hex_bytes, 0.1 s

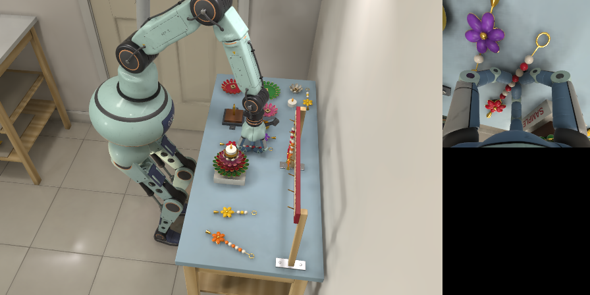R 112 1148 1055, 0 100 1, -14 1 -99, 12, tips 0 -16 131, 12 7 130, -11 7 131. Base. Camera 1145, 0 73 68, 100 1 0

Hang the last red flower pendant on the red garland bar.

7EF80C78D7F581680EEF08008147FB800800800800800800800800800
